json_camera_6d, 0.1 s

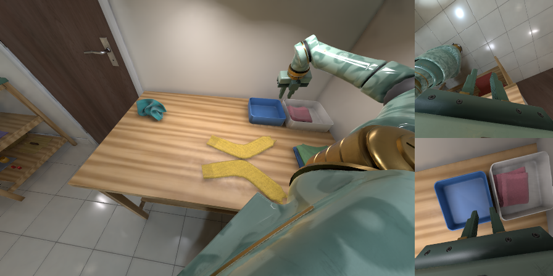R 365 -200 648, 15 43 89, 98 5 -19, 26. L -485 237 215, 0 65 76, -65 -58 50, 30. Base. Head -40 49. Camera 508, 0 -66 -75
{"right": {"position": [0.365, -0.200, 0.648], "rotation": [0.125, -0.903, 0.410, 0.980, 0.049, -0.191], "gripper": 0.026}, "left": {"position": [-0.485, 0.237, 0.215], "rotation": [-0.764, 0.493, -0.418, -0.646, -0.581, 0.495], "gripper": 0.030}, "base": [0.000, 0.000, 0.000], "head": [-0.701, 0.851]}

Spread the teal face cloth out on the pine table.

{"right": {"position": [0.305, -0.194, 0.627], "rotation": [0.104, -0.904, 0.415, 0.988, 0.046, -0.148], "gripper": 0.026}, "left": {"position": [-0.485, 0.237, 0.215], "rotation": [-0.764, 0.493, -0.417, -0.646, -0.581, 0.495], "gripper": 0.030}, "base": [0.000, 0.000, 0.000], "head": [-0.698, 0.851]}
